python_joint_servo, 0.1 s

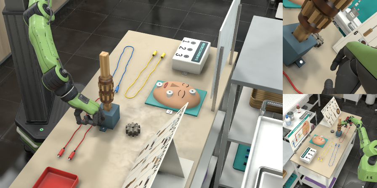R joints -52 94 32 46 92, 305 -795 74, 2 -18 -98, 99 -11 4, 12, tips 17 28 107, 18 66 107, 6 43 74, -10 40 66. Torso joints 622. Base. Camera 495 -1913 1155, -1 77 -64, 100 1 0
arm.servo_j([-0.909, 1.634, 0.565, 0.797, 1.612])
arm.gripper.move(0.012)
arm.move_thumb(0.017, 0.028, 0.107)
arm.move_index(0.018, 0.066, 0.107)
arm.move_middle(0.006, 0.043, 0.074)
arm.move_ring(-0.010, 0.040, 0.066)
torso.move(0.622)
base.move(0.000, 0.000, 0.000)

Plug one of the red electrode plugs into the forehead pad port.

arm.servo_j([-0.917, 1.632, 0.557, 0.798, 1.611])
arm.move_index(0.018, 0.067, 0.107)
